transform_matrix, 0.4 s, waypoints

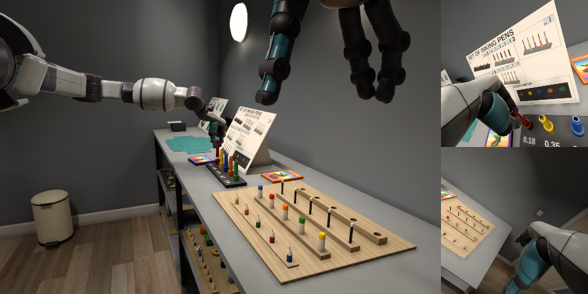R 546 -408 406, 0 0 -100, 100 0 0, 119, tips 21 -14 152, 30 130 154, 6 130 155. L 789 564 119, 2 1 -100, -90 -44 -2, 1, tips 22 -41 153, 24 -70 155, 9 -55 78. Base. Camera 323 -657 415, 36 90 -23, 93 -37 -2
right matrix: 0.002 1.000 0.001 0.546 1.000 -0.002 0.000 -0.408 0.000 0.001 -1.000 0.406; gripper: 0.119; thumb: 0.021 -0.014 0.152; index: 0.030 0.130 0.154; middle: 0.006 0.130 0.155
left matrix: 0.437 -0.899 0.019 0.789 -0.899 -0.437 0.009 0.564 0.000 -0.021 -1.000 0.119; gripper: 0.001; thumb: 0.022 -0.041 0.153; index: 0.024 -0.070 0.155; middle: 0.009 -0.055 0.078
base: 0.000 0.000 0.000

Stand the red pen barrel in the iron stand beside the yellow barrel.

right matrix: 0.001 1.000 0.000 0.546 1.000 -0.001 0.000 -0.409 0.000 0.000 -1.000 0.406
left matrix: 0.472 -0.880 0.047 0.789 -0.882 -0.472 0.016 0.564 0.008 -0.049 -0.999 0.114; gripper: 0.000; thumb: 0.024 -0.055 0.149; index: 0.026 -0.057 0.151; middle: 0.009 -0.056 0.078
